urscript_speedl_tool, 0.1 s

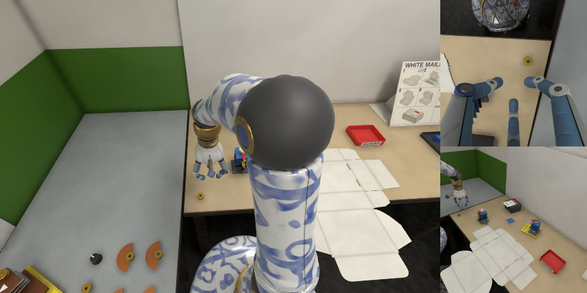R -34 575 416, 0 100 0, -92 0 40, 43, tips 0 -29 146, 25 15 147, -26 15 147. Base. Head -15 47. Camera 691, 0 73 68, 100 0 0

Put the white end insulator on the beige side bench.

speedl(in_tool([-0.175, -0.077, -0.116, -0.02, 0.00, 0.07]), a=5)
rq_move(178)
set_thumb([0.000, 0.000, 0.000])
set_index([0.000, 0.000, 0.000])
set_middle([0.000, 0.000, 0.000])
set_base([0.000, 0.000, 0.00])
set_head([0.00, 0.00])
